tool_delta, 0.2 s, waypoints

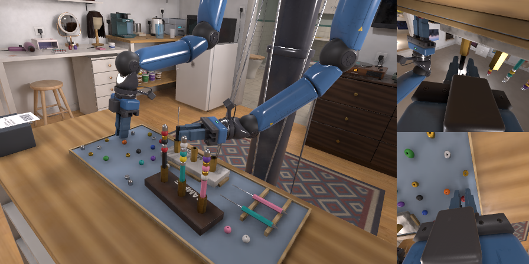R -225 375 703, -12 98 -12, -72 0 69, 14. L -25 313 612, -94 0 -35, 35 0 -94, 22. Base. Camera 404, 3 45 89, 100 -7 0

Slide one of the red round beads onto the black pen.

R501493476498500503498 L501502480500506503500
